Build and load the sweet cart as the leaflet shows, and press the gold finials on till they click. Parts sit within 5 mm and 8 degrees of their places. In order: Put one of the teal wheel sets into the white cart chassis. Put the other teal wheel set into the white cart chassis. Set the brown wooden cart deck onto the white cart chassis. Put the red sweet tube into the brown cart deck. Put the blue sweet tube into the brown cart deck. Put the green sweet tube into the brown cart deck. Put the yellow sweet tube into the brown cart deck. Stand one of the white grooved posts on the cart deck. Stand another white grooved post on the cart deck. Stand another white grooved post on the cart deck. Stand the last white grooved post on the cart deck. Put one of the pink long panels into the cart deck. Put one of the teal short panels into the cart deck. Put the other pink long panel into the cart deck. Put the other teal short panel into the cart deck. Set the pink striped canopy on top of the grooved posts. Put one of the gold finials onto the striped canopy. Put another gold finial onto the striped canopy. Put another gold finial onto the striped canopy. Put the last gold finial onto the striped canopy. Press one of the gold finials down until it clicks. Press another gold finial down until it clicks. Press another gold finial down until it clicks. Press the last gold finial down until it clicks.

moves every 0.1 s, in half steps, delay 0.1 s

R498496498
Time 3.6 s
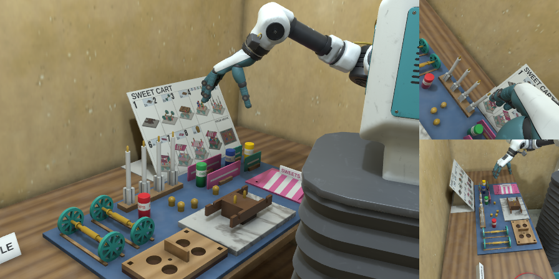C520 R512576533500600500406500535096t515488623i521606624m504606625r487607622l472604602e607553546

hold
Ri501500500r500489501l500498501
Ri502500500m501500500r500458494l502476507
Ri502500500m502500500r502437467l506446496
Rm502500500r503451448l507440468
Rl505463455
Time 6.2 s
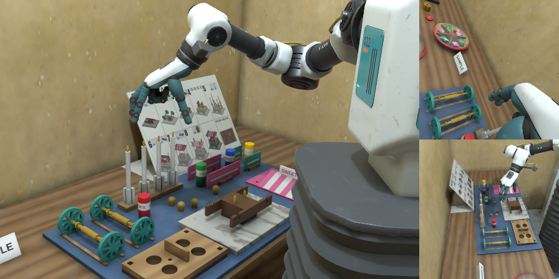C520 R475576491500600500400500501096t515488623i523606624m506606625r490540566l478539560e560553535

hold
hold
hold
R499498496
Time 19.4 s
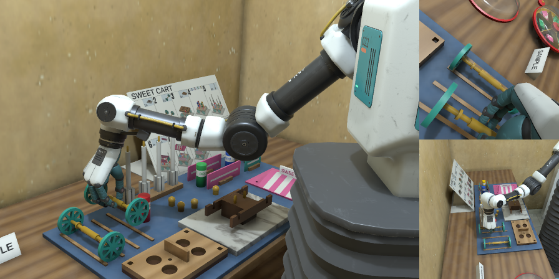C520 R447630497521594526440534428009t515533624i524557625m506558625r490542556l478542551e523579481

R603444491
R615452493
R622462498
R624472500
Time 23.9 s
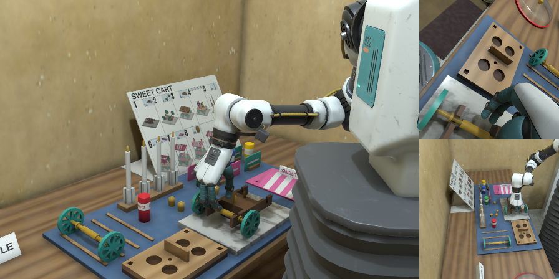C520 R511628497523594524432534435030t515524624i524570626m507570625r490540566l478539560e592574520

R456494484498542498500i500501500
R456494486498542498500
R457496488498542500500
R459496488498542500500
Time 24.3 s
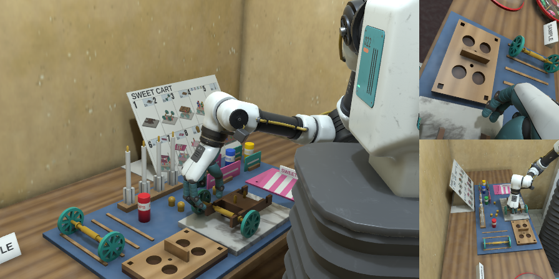C520 R503627494530594515417534456034t515522624i523571626m507572625r490540566l478539560e586585509

R459496488498542498500
R460494487498542498500
R459496488500542498500
R461496489500542498500
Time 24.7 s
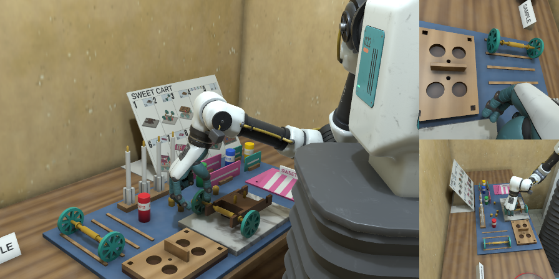C520 R495627492534594504408534481034t515522624i523571626m507572625r490540566l478539560e578592498

R463496489498540498500
R463496491498542498500
R463498491498542498500
R463498489498542498500
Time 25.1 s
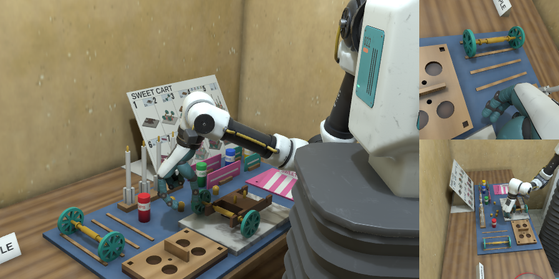C520 R488626490535593493407536508034t515522624i523571626m507572625r490540566l478539560e570596488

R465496490498540498500
R465496490498542498500
R467498492498542498500
R467498490498542498500
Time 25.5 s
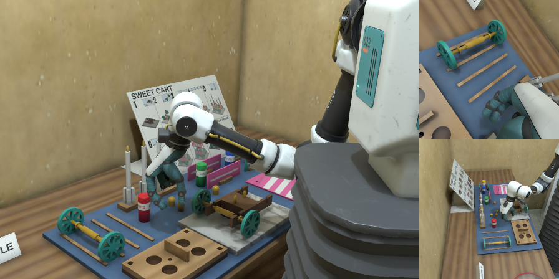C520 R481626488534592481414538533034t515522624i523571626m507572625r490540566l478539560e562598480

R467498490498542498500
R467498490496542497500
R467498492496542497500
R469498492498542498500
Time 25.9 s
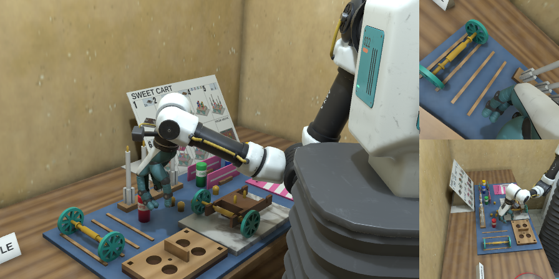C520 R474627486528591470428541556034t515522624i523571626m507572625r490540566l478539560e554597474

R469498490498542498500
R469498490498540498500
R467500490498540498500
R469500492498542498500
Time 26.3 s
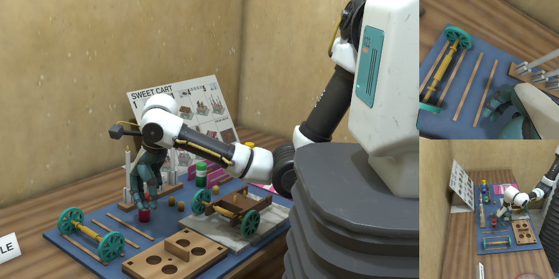C520 R467627484520590462447543573034t515522624i523571626m507572625r490540566l478539560e548596470

R469500490496542497500
R469498490496542497500
R469498490498542498500
R469498490498542498500
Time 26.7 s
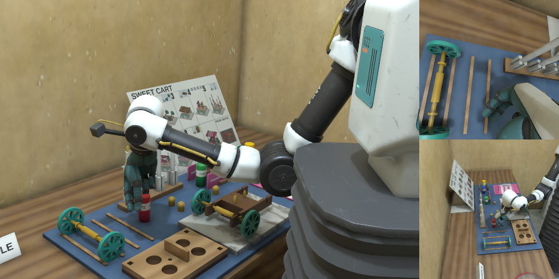C520 R460627483510589456471545584034t515522624i523571626m507572625r490540566l478539560e541593467

R469500490498542500500
R469498492496542499500
R469498490496542497500
R469498490496542497500
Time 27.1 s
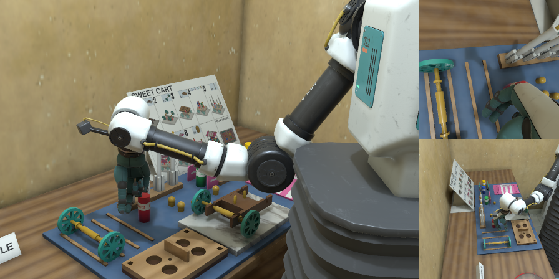C520 R453628481498588453496547588034t515522624i523571626m507572625r490540566l478539560e534590464

R470500488498542498500
R470500488498542500500
R470498488498542500500
R469498490498542500500
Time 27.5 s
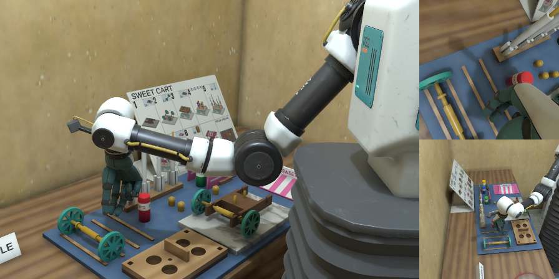C520 R447628479486587453522549584034t515522624i523571626m507572625r490540566l478539560e527586462

R469498490498542500500
R470498488498542500500
R470498488498542500500
R472496489498538500500
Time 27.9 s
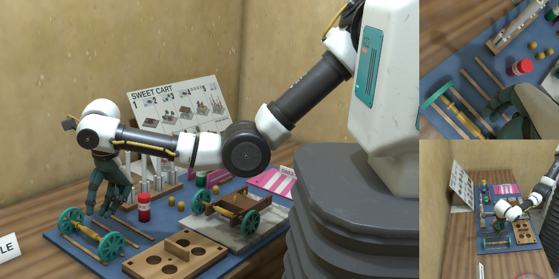C520 R440628478473587458545550574034t515522624i523571626m507572625r490540566l478539560e521581461

R483496493498524500500
R496496497500510500500
hold
hold
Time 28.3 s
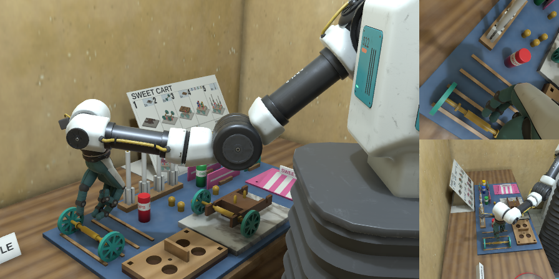C520 R436629477468586462556550566034t515522624i523571626m507572625r490540566l478539560e517576460

R502502498
R502528498
R502554500t500504500i500496500m500496500
R502560500i500497499m500498499l501500499
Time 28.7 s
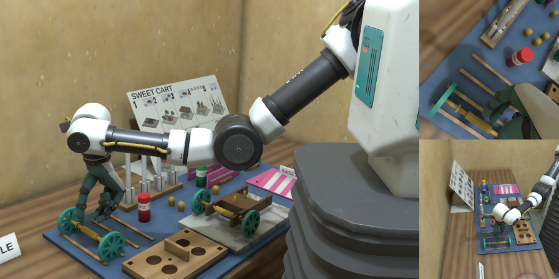C520 R436632477468587462556550566034t515522624i523571626m507572625r490540566l478539560e517577460

R502548500i500497500m500497500l501500500
R502526498t500503499i500498499m500498499
R502508498t500499500i500501500m500501500
Rt500504500i500499500m500498500l500500499
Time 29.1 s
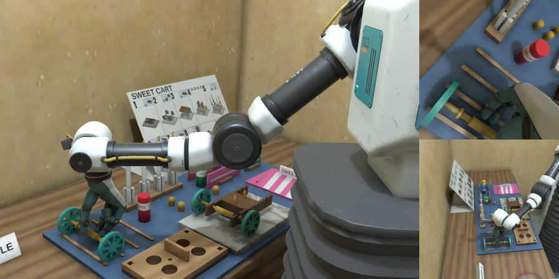C520 R436641477468587462556550566025t515527624i523567625m507568625r490540566l479539560e516576460

Rt500502501i500497501m500496501l499500500
Rt500504500l500500501
Rt500504500i500495500m500495500l500500501
Rt499504500i500494500m500494500
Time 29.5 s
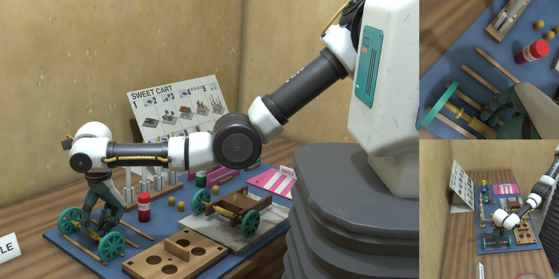C520 R436641477468587462556550566020t515530624i523565626m507565626r490540566l478539560e516576460

Rt499504500i500494500m500494500
Rt500504500i500494500m500494500
Rt500499500i500494500m500499500
Rt501504499i500498499m499498499l501500499
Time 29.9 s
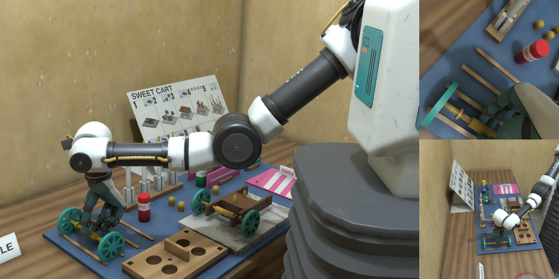C520 R436641477468587462556550566011t515532625i524559626m507559626r490540566l478539560e516576460

Rt501510497i499497498m499496498r500500498l501500498
Rt501516495i499495497m499494497r500500497l501500497
Rt501514496m500494497r500500497
Ri499493498m500493497r500500497l501500497
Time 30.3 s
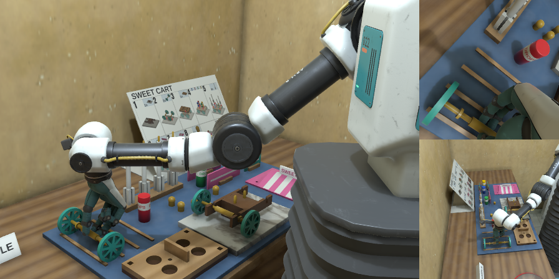C520 R436641477468587462556550566009t515534624i524558625m506558625r490540563l479539558e516576460

Rr500500497
Rr500500497l500500498
Rr500500497l500500498
hold
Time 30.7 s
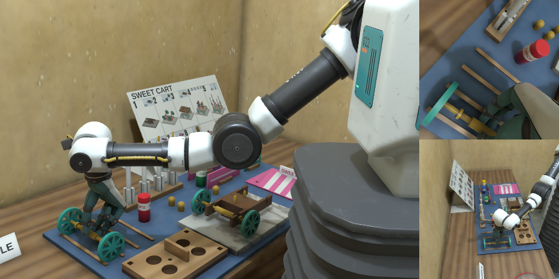C520 R436641477468587462556550566009t515534624i524558626m506558625r490540560l479539555e516576460

R502488498r500501498l500501498
R502474498
R508460503
R519450510501500504500r500501499l500501499
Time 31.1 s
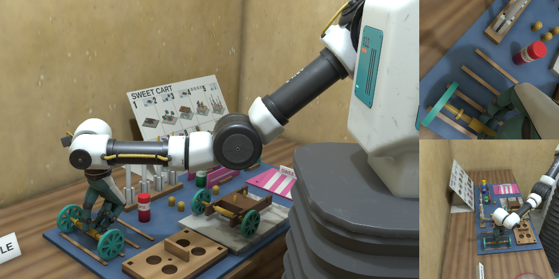C520 R436638477468586462556550566009t515534624i524558626m506558625r490541558l479540553e516576460

R537450521503498507500
R559454533502496511500
R577458545502494513500r499501499l500501499
R588464553503494515500
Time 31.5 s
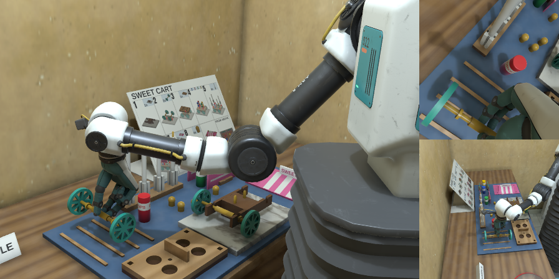C520 R444630482464585462552552568009t515534624i524558626m506558625r490542557l478541552e524583463

R591468557503494515500
R593476558502494511500
R593480558501496508500
R595482556
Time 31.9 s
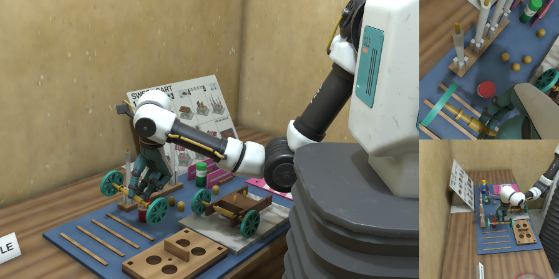C520 R462625494458583462545555571009t515534624i524558626m506558625r490542556l478542551e544594474

R600480551500498500500
R602476541499496496500
R602472529498496491500
R601464516499496486500
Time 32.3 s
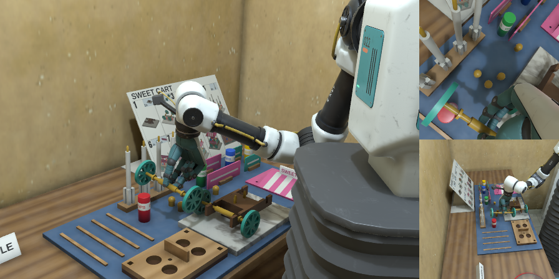C520 R482621504458582461544555571009t515534624i524558626m506558625r490542556l478542551e564594493

R597460504497498481500
R583462491497498481500
R562470485497498483500
R533480486
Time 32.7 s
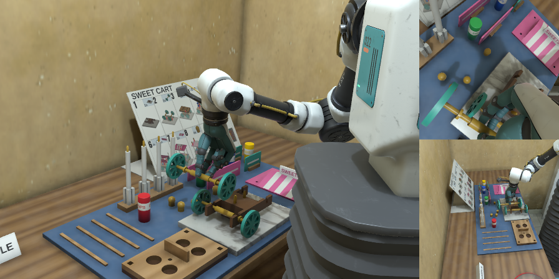C520 R500614504468586460548551571009t515534624i524558626m506558625r490542556l478542551e580581515

hold
hold
hold
hold
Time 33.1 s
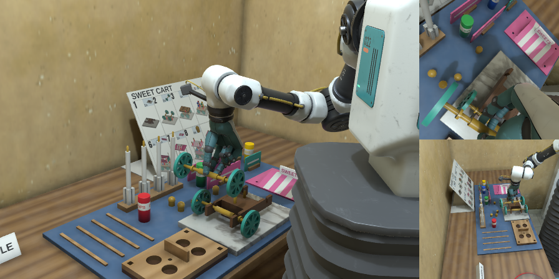C520 R503613503471587459549550571009t515534624i524558626m506558625r490542556l478542551e582575521

hold
hold
R494500497
hold
hold
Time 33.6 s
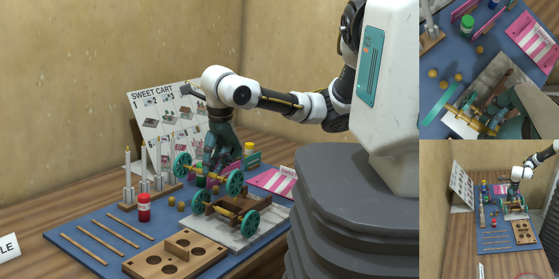C520 R503613503471586459549550571009t515534624i524558626m506558625r490542556l478542551e581575521

hold
B499500498
B494500487
B487500469
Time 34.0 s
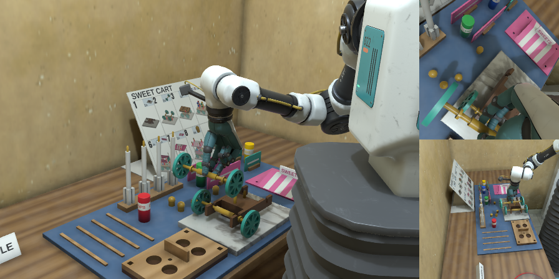C520 R503613504471587459550550571009t515534624i524558626m506558625r490542556l478542551e581576520

B480500453
B476500446
B478500451
Rm500494498r500501500 B484500464
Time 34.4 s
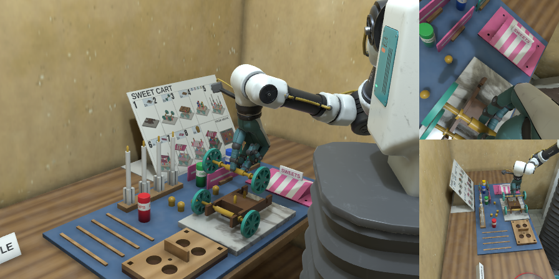C520 R524613512466586463558550564009t515534624i524558626m506558625r490542556l478542551e601576519

hold
hold
hold
hold
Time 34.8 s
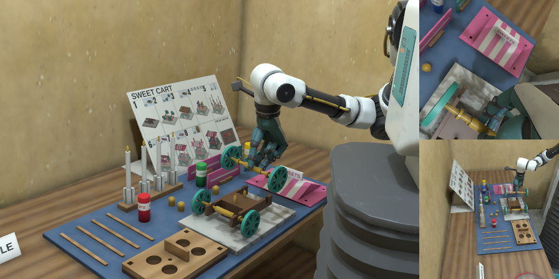C520 R531613515464586465561550561009t515534624i524558626m507558626r490543556l478542551e610577516

hold
R507496497500500500500
hold
hold
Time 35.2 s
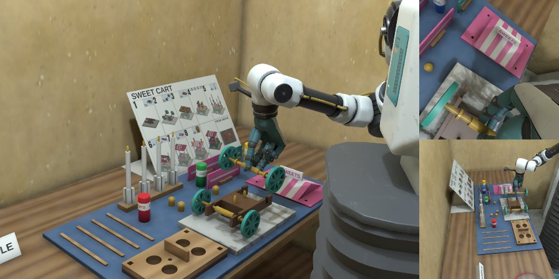C520 R531613515464587465561550561009t515534624i524558626m507558626r490543556l478542551e610576517

hold
R496502499
R502524513500494500500
R509550526498490500500
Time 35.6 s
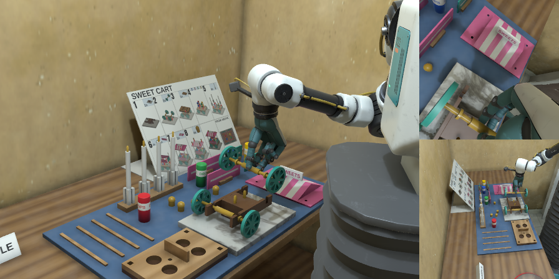C520 R530614515464586465561550561009t515534624i524558626m507558626r490543556l478542551e611576517

R514566535498488498500
R514562533500490498500
R509540520
hold
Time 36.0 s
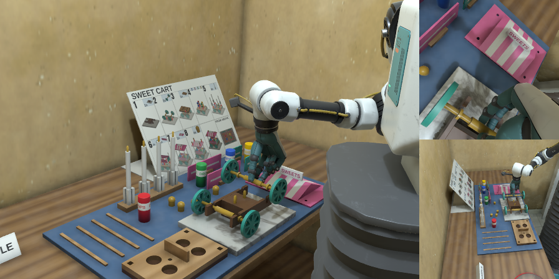C520 R533626522468586461557550565009t515534624i524558626m507558626r490543556l478542551e614575517

hold
hold
hold
R498516500498500498500
R498532502495500495500
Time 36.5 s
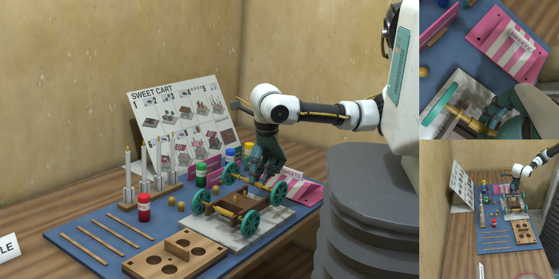C520 R534627522468587462557550565009t515534624i524558626m507558626r490543556l478542551e615575516

R498538500
R498532500
R498528498
R500524498
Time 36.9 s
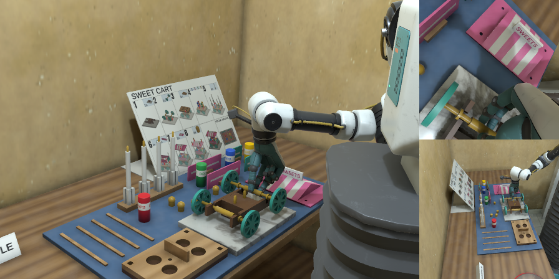C520 R534634522470586459558550564009t515534624i524558626m507558626r490543556l478542551e613581511

R501514496
hold
hold
Rt501510497i499495498m499495498
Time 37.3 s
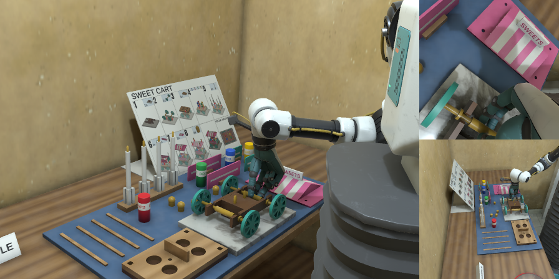C520 R534637522470586460558550564009t515534624i524558626m507558626r490543556l478542551e613583508

Rt500503499i500498499m500498499
Rt500499500i500501500m500501500
Rt500497500i500503500m500503500
Rt500495500i500505500m500505500
Rt500492500i500509500m500509500r500498503l501498502
Rt500495500m500507500r500497504l500499503
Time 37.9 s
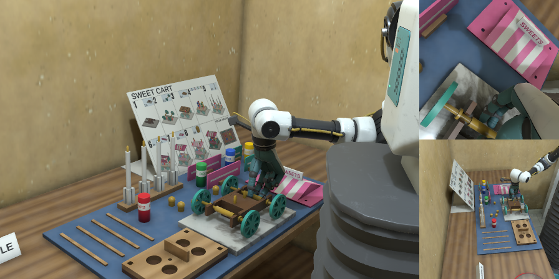C520 R534637522470586460558550564018t515529625i524562625m507562626r490543556l478542551e613584508

Rt500498500i499504500r500498506l501498506
Rt500501500m499500500l500500504
Rl500500502
R498494500r500500502l500500502
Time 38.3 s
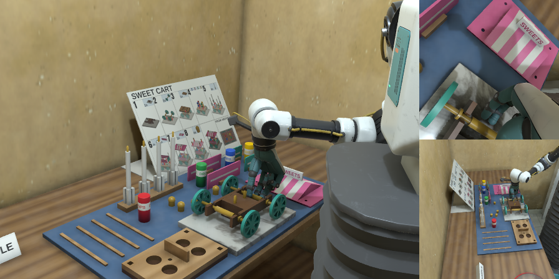C520 R534637522470586460558550564027t515526625i523568625m506568626r490540563l478540557e613584508

R498476500r500500502
R498458500500498500500r500500502
R498450498500488500500r500500502l501500501
R496456497500478502500t500498500i500502500m500502500
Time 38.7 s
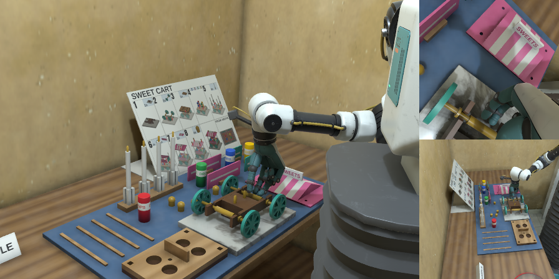C520 R534632522470586459558550565026t515526625i523568625m506567626r490540565l478540558e614581511

R494470497501468504500
R494484499503462505500l500499501
R494490497503460505500
R492490497503460507500
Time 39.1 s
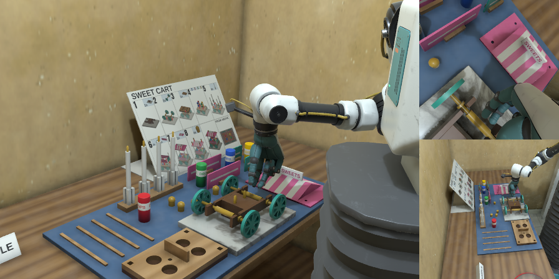C520 R533627522478586455540551576030t515524625i523570625m506569626r490540566l479539559e615575517

R491490496503460507500
R491492494503458507500
R489492492504458509500
R489492492504460509500
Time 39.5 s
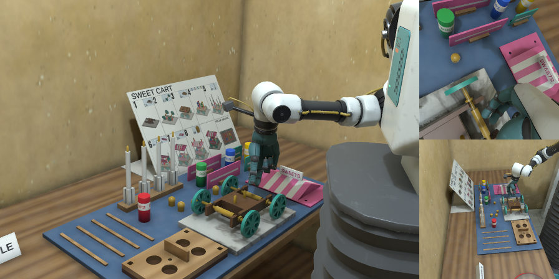C520 R532626522487586451515550585030t515524625i523570625m506569626r490540566l479539560e616573519

R490490490504460509500
R488490490504460509500
R486492487504460511500
R484492487504460513500
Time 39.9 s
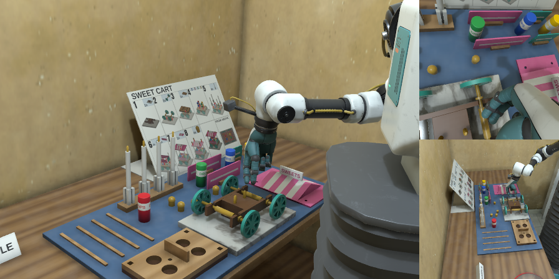C520 R531624520495587451488548587030t515524625i523570625m506569626r490540566l479539560e618570521

R482492485504460513500
R481492482504460511500
R479494480502460513500
R478494478502460513500
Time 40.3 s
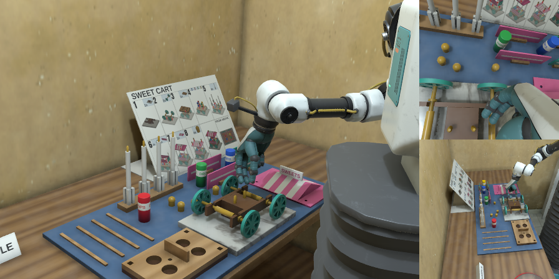C520 R528623517501588453461544581030t515524625i523570625m506569626r490540566l479539560e619569521

R474494475502460513500
R471496470504460513500
R468498466504460513500
R466498463502460513500
